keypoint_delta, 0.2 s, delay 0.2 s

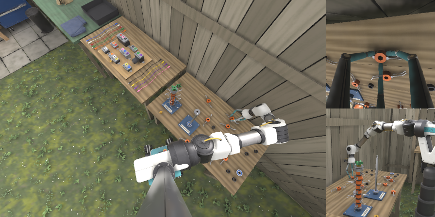R 658 1144 335, -25 97 4, 16 8 -98, 41, tips 0 -27 200, 23 13 200, -23 14 200. Base. Camera 1163, -1 93 36, 100 1 0

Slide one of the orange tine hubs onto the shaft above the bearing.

R500504500504502480498499519t500504499i494496498m507496498 B500500500
